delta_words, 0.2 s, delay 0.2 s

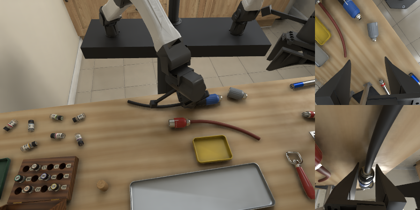R 121 548 397, 59 79 17, -18 -8 98, 34. L 354 372 429, -16 98 -15, 44 20 87, 70. Camera 1344, -1 82 58, 100 1 0

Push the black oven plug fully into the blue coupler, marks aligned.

R left 1 up 2 away 1 tipaway 0 open 10 L close 1
